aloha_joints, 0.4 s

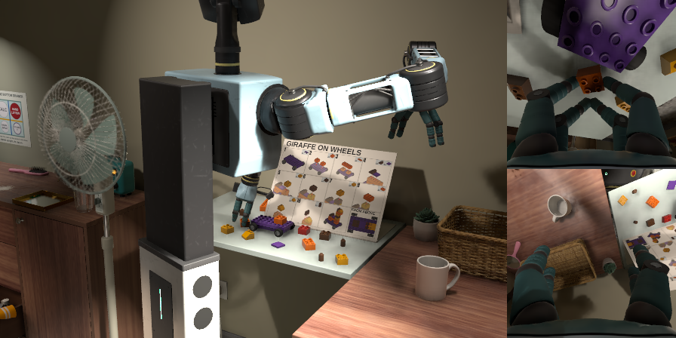R joints 112 52 -99 95 -76 98 132, 491 -256 388, 0 0 -100, 0 100 0, 112, tips 19 -66 131, 19 66 131, -19 66 131, -19 -66 131. L joints 79 58 -125 103 -108 63 -84, 346 327 24, -17 18 -97, -74 -68 0, 28, tips 18 22 130, 19 -22 131, -19 -7 130, -19 4 130. Torso joints 765. Base. Camera -842 -1188 721, 61 75 -26, 77 -64 0
[1.374, 1.006, -2.178, 1.797, -1.886, 1.102, -1.463, 0.25, 0.018, 0.022, 0.130, 0.019, -0.022, 0.131, -0.019, -0.007, 0.130, -0.019, 0.004, 0.130, 1.962, 0.915, -1.729, 1.649, -1.323, 1.705, 2.303, 1.00, 0.019, -0.066, 0.131, 0.019, 0.066, 0.131, -0.019, 0.066, 0.131, -0.019, -0.066, 0.131, 0.765, 0.000, 0.000, 0.000]

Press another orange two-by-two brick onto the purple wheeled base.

[1.363, 1.070, -2.164, 1.816, -1.907, 1.105, -1.501, 0.12, 0.018, 0.010, 0.127, 0.019, -0.004, 0.124, -0.019, 0.011, 0.121, -0.019, -0.014, 0.120, 1.964, 0.914, -1.728, 1.648, -1.321, 1.708, 2.303, 1.00, 0.019, -0.066, 0.131, 0.019, 0.066, 0.131, -0.019, 0.066, 0.131, -0.019, -0.066, 0.131, 0.764, 0.000, 0.000, 0.000]
